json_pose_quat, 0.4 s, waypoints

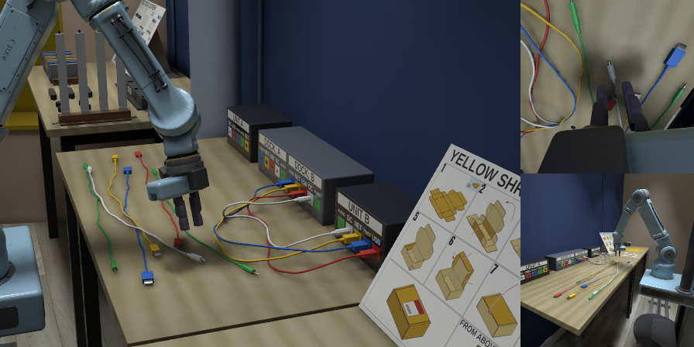R 461 -98 77, 11 -24 -96, -92 -40 0, 20. Base. Camera 127 -1364 608, 32 89 -32, 94 -34 0
{"arm": {"position": [0.461, -0.098, 0.077], "rotation": [0.074, 0.830, -0.541, 0.111], "gripper": 0.020}, "base": [0.000, 0.000, 0.000]}

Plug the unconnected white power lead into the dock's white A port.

{"arm": {"position": [0.466, -0.101, 0.014], "rotation": [0.070, 0.838, -0.530, 0.110]}}
